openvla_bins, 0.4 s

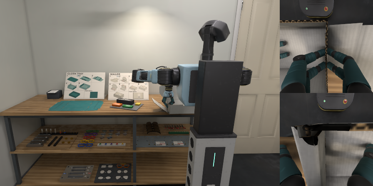R 465 156 1499, -1 97 25, -100 1 -7, 112, tips 19 -95 113, 19 94 113, -19 95 113, -19 -94 113. L 239 109 1483, -1 97 25, -100 1 -5, 0, tips 19 6 130, 19 -8 124, -19 -6 124, -19 7 124. Base. Camera 514, 1 -97 -25

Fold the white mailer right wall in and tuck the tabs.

128 128 129 128 128 128 255 128 128 128 128 128 128 128 128 128 128 128 128 128 123 127 128 128 128 3 128 139 132 128 116 133 128 114 134 128 141 134 128 128 128
